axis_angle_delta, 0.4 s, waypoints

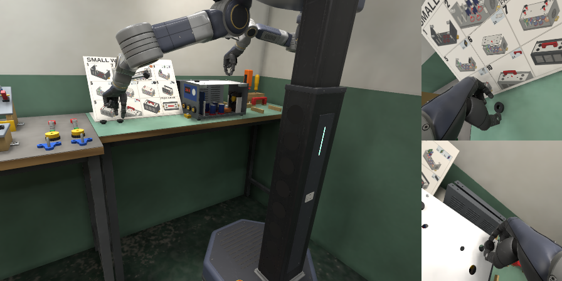R 465 -103 1039, 0 0 -100, 100 -1 0, 11, tips 15 29 124, 16 65 125, 7 45 63, -10 43 56, -22 42 51. L 472 471 860, 1 0 -100, -97 -25 -1, 23, tips 15 -20 125, 15 -73 125, 6 -43 74, -10 -40 66, -21 -39 59. Base. Camera -550 689 1104, 78 -53 -34, -55 -83 5

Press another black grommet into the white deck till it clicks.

right position: 0.0 0.0 -2.3; rotation: 0.99 -0.16 -0.03 0.2; gripper: 0.0; thumb: 0.1 1.3 -0.3; index: 0.2 -1.4 -0.4; ring: 0.0 -0.1 0.0; little: 0.0 0.0 0.0
left position: 0.0 -0.1 0.0; rotation: 0.98 0.09 -0.18 0.1; gripper: 2.3; thumb: 0.0 -0.1 0.0; index: 0.0 0.0 0.0; middle: 0.0 0.0 0.0; ring: 0.0 0.0 0.0; little: 0.0 0.0 0.0
